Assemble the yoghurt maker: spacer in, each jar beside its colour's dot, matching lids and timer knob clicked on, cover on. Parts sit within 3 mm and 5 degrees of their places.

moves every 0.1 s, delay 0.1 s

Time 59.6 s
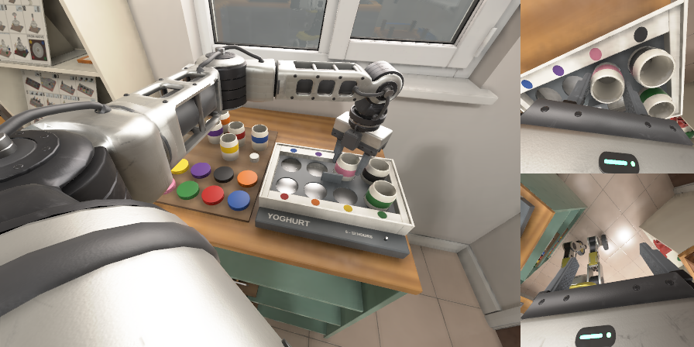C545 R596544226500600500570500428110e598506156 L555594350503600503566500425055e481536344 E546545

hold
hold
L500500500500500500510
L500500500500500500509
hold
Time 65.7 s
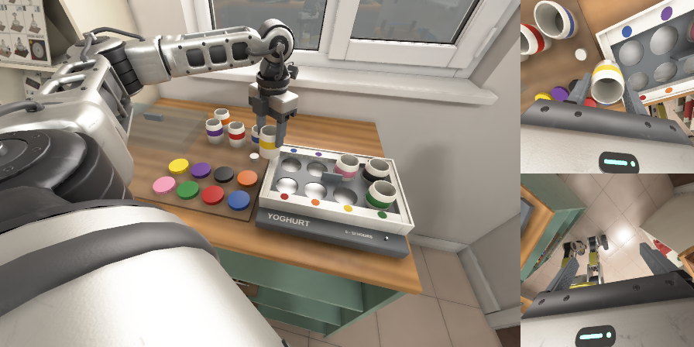C545 R596544226500600500570500428110e598506156 L509578357500600500566500425055e439530344 E546545

L544491471e540496509
L545491471e542494507
L545491471
L544491472
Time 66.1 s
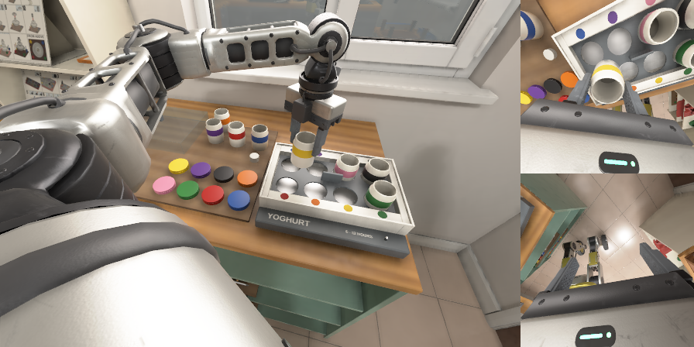C545 R596544226500600500570500428110e598506156 L529574344500600500566500425055e458528347 E546545

L543491472
L541492473
L535496478
L526501483
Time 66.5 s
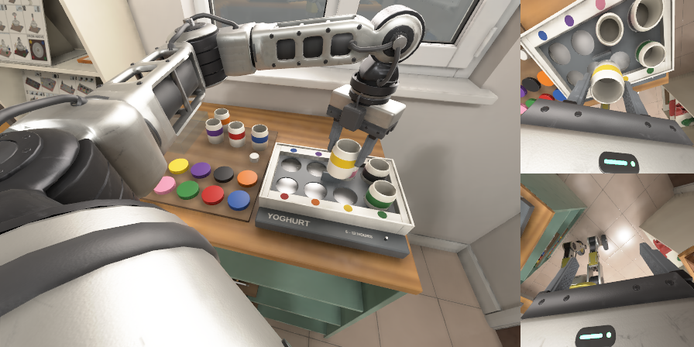C545 R596544226500600500570500428110e598506156 L545571334499600500566500425055e473527346 E546545

L514507491
L504510497
L500507500
hold
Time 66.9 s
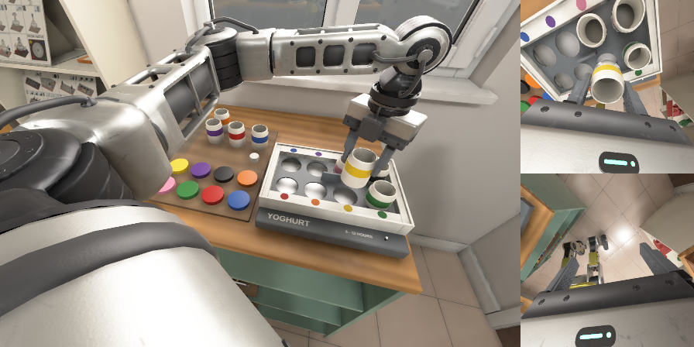C545 R596544226500600500570500428110e598506156 L550575330500600500566500425055e480528345 E546545

hold
L500500500
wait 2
L500506500
L500513499
L499522499
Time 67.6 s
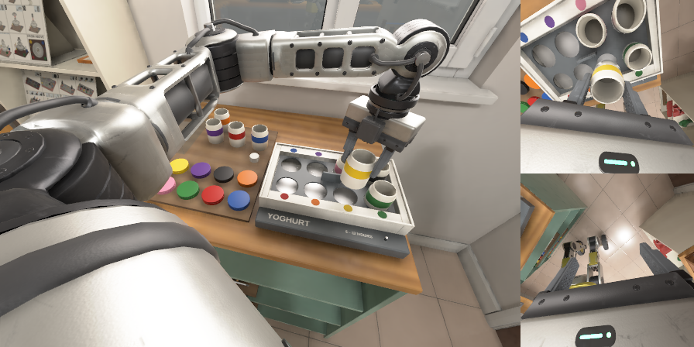C545 R596544226500600500570500428110e598506156 L550576331500600500566500425055e480528345 E546545

L499527500
L500524500
L500519500
L500517500
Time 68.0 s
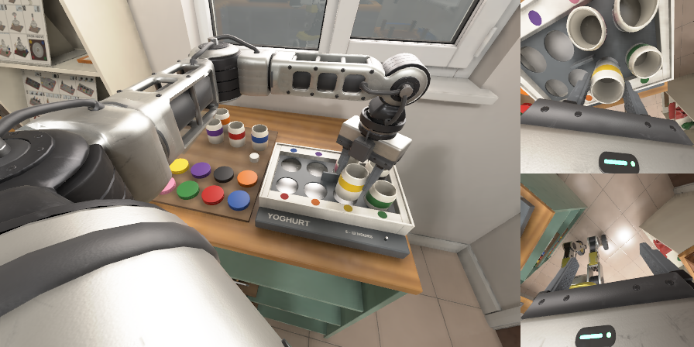C545 R596544226500600500570500428110e598506156 L550586330500600500566500425055e480533345 E546545

L500517500
L500514500
L500510500
hold
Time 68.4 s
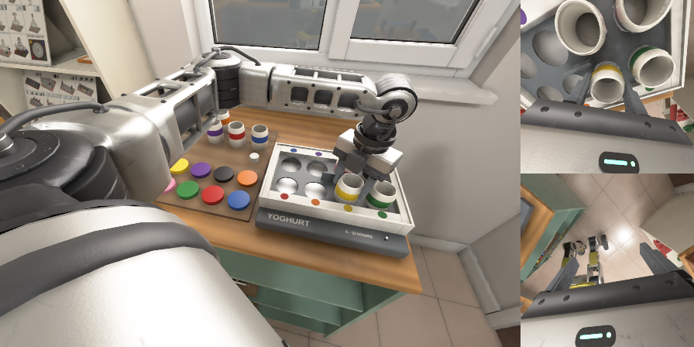C545 R596544226500600500570500428110e598506156 L550594330500600500566500425055e480537344 E546545

hold
hold
L500501500500500500510
L500501500500500500509
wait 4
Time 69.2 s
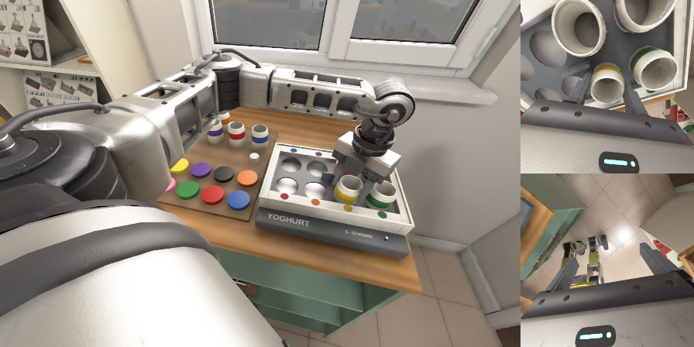C545 R596544226500600500570500428110e598506156 L550594330500600500566500425062e480537344 E546545

hold
hold
L500496500
L500490500
L500479500
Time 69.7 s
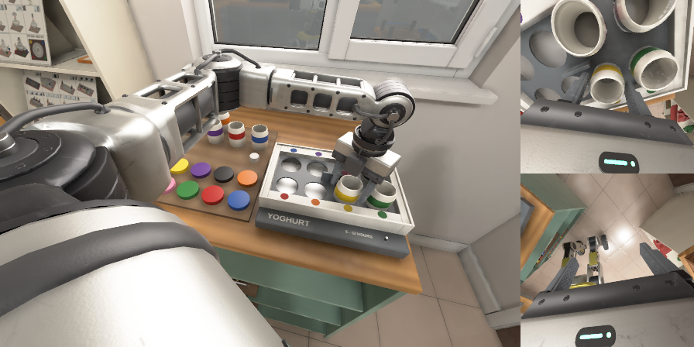C545 R596544226500600500570500428110e598506156 L550593330500600500566500425064e480536345 E546545

L499468501
L493467506
L484475513
L474486520500500500504
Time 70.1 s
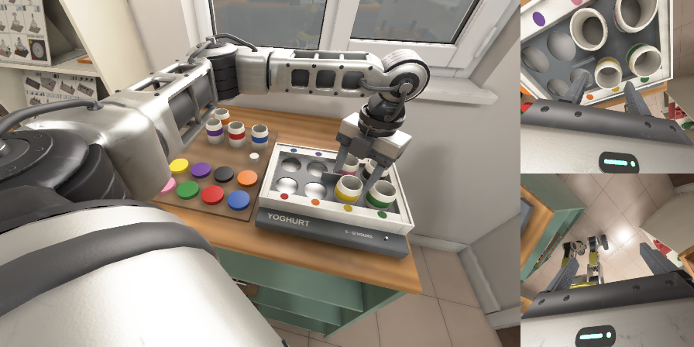C545 R596544226500600500570500428110e598506156 L548581332500600500566500425064e476531346 E546545

L465496527e463496505
L460501531e458498503
L459503532e458500501
L459503532
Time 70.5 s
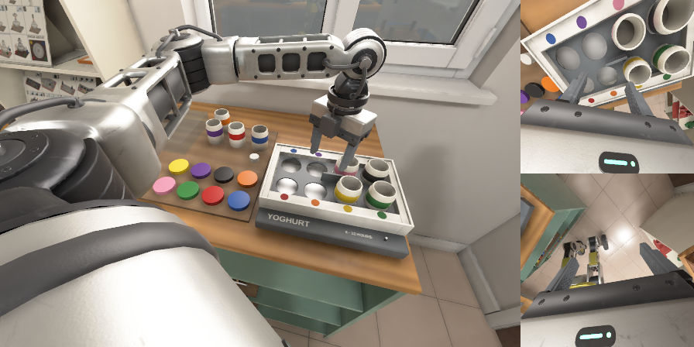C545 R596544226500600500570500428110e598506156 L535579343500600500566500425068e463530347 E546545

L459502533
L459502533
L459503532
L459503532
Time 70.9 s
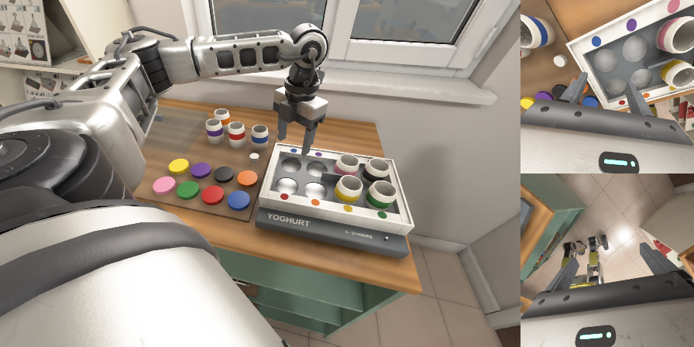C545 R596544226500600500570500428110e598506156 L514580359500600500566500425068e442531345 E546545

L459503532
L459502532
L459502533
L459503533
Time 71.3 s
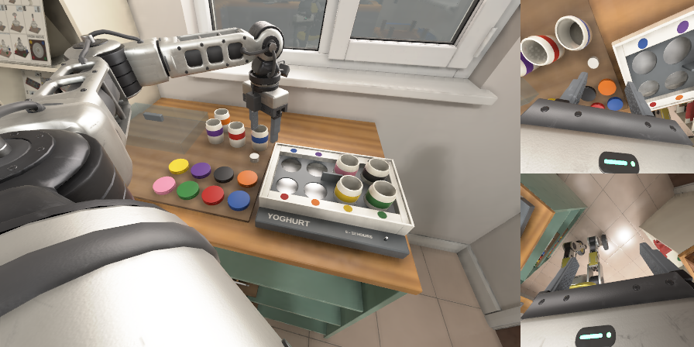C545 R596544226500600500570500428110e598506156 L496581373500600500566500425068e430531341 E546545

L459503532
L458502532
L459502533
L460503532
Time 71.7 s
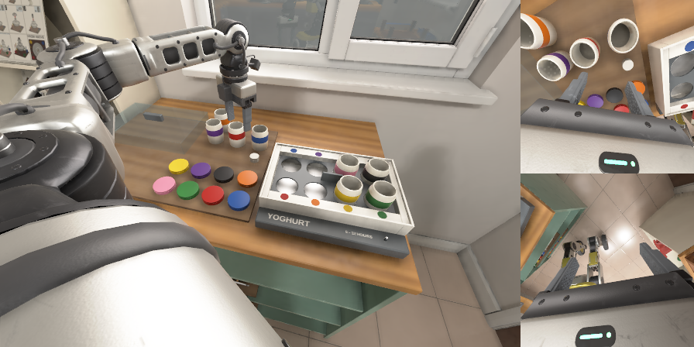C545 R596544226500600500570500428110e598506156 L477582388500600500566500425068e425531338 E546545

L461503531
L465504527500499500500
L474506521
L484509513
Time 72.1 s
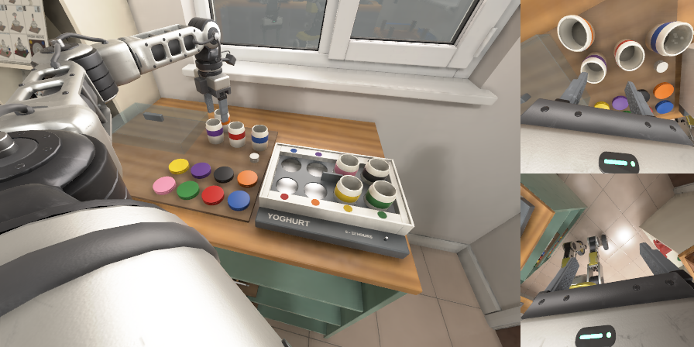C545 R596544226500600500570500428110e598506156 L461584400500600500567499425068e425532338 E546545

L493511505
L499510501
hold
hold
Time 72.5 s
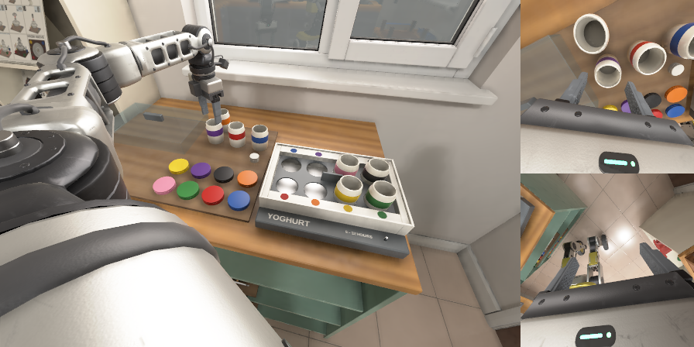C545 R596544226500600500570500428110e598506156 L458588403500600500567500425068e426532338 E546545

hold
hold
hold
L500506500
L501513500
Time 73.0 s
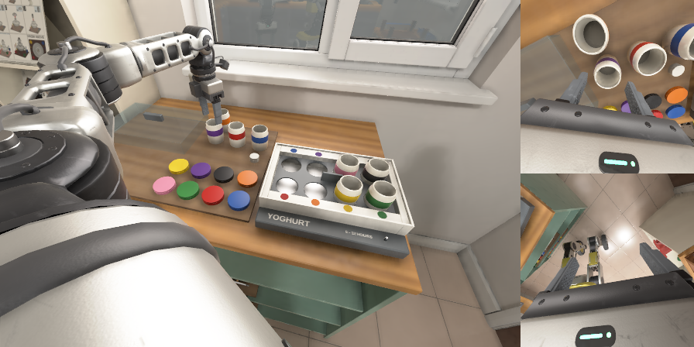C545 R596544226500600500570500428110e598506156 L458588403500600500567500425068e426533338 E546545

L501520500e501501501
L500522500e502500502
L500517500e502502501
L500511500
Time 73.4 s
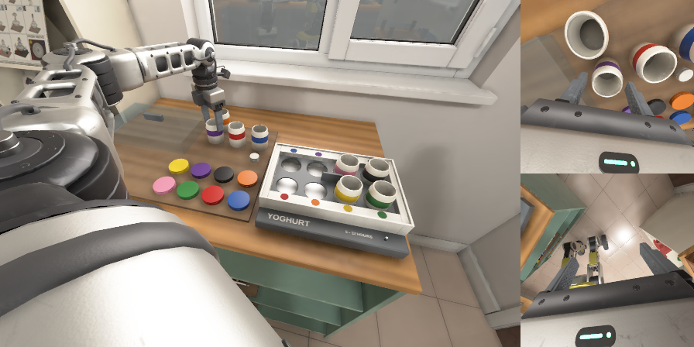C545 R596544226500600500570500428110e598506156 L459597403500600500567500425068e426533339 E546545

L500505500
hold
L500500500
L500500500500500500475
